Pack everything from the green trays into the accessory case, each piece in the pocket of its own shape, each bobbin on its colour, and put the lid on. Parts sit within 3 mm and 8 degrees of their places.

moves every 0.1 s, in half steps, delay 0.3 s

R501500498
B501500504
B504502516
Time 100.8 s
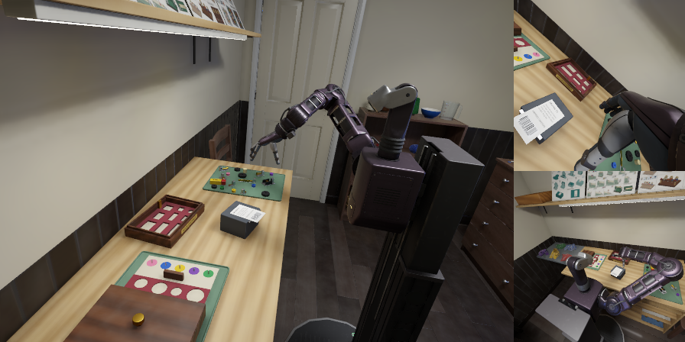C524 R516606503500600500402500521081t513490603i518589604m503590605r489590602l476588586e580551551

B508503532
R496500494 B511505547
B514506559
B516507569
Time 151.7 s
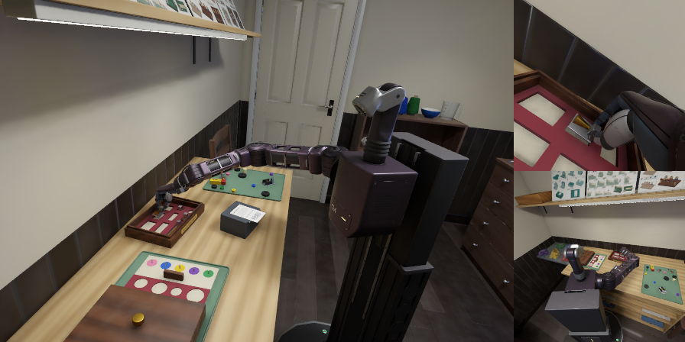C524 R419660493479597490406482530002t513528605i513548606m505538553r492535548l482535543e511607519

R503506499500502500500
R503508499
R503506499
R504504501
R508500503
R508498503
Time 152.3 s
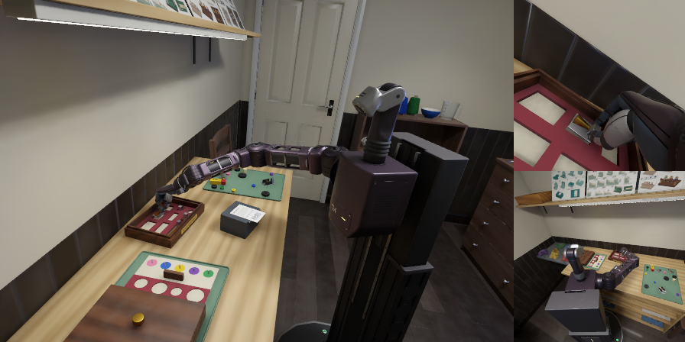C524 R419662493479597491406483530002t513528605i513548606m505538553r492535548l482535543e511608519

R506498502503500499500
R501502498504500493500
R497504495507500485500
R496506494509500480500
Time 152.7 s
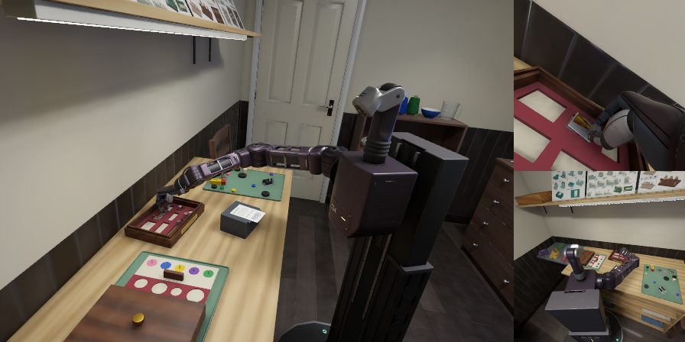C524 R420662494479597491406482531002t513528605i513548606m505538553r492535548l482535543e511608520

R494504494511500479500
R494502494511500480500
R496502494511500485500
R499500496508500490500
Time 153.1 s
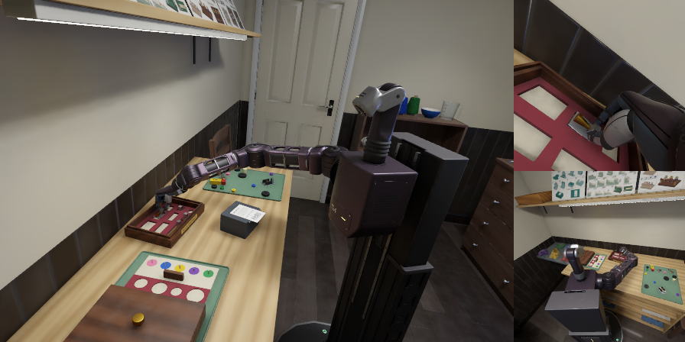C524 R419663494487599494405489530002t513528605i513549606m505538553r492535548l482535543e508607515

hold
hold
hold
Rt501507498i501494498
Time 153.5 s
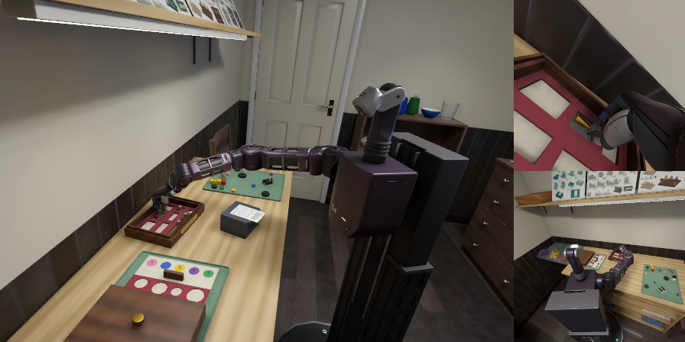C524 R418664493498600501404498529002t513528605i513549606m505538553r492535548l482535543e505607508

Rt500501500i500499500
Rt500498500i500502500
Rt500496500i499504500
Rt500495500i499504500
hold
Rt500499500i500503500m500499504r500500502l500499503
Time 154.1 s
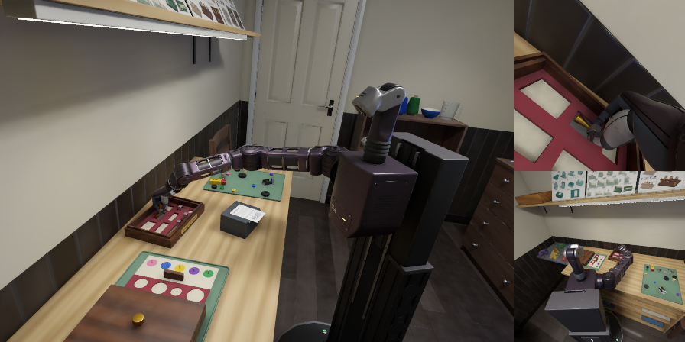C524 R419664493499600501404498529005t513527605i513551606m505538553r492535548l482535543e505607508

Rm500500504r500499503
Ri500501499m500500503
Rm500498504r500499505l501498503
R503488499m500498504l501499503
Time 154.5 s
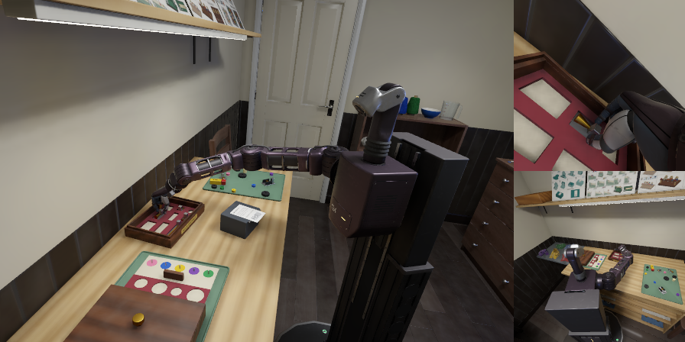C524 R419664493499600501404498529010t513523605i513555606m505537555r492535549l482534544e505607508

R503468499m500499503e501478509
R503450499m500500502r500500502
R503442499m500501501l500500501
R503452499m500501501l500500501
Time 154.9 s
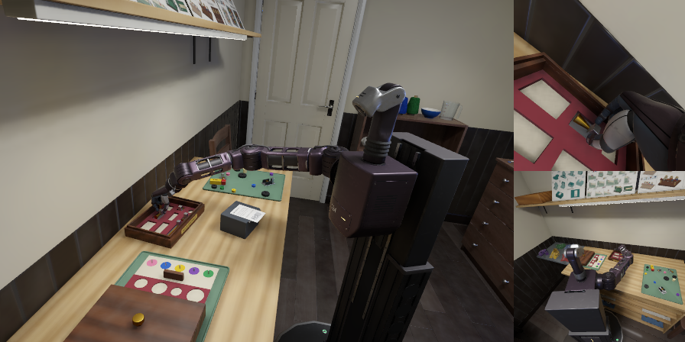C524 R418663493499600501404498529009t513523605i513555605m505535560r492534554l482532548e505606508

R503474499m500501501l500500501
R503490499
hold
hold
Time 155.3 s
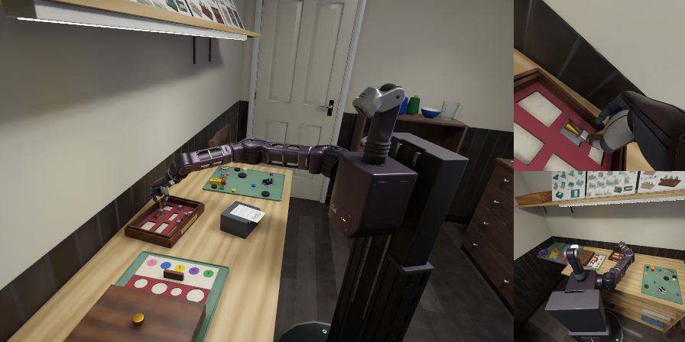C524 R418653493499600501404498530010t513523605i513555605m506536561r492533555l482533550e505601510

Ri500501501m500500501
Rt500492501i500510502m499501510
Rt500480502i502521502m498511529
Rt500471500i505528499m497531540
Rt500473497i504523497m500549532
Ri506514497m501540515
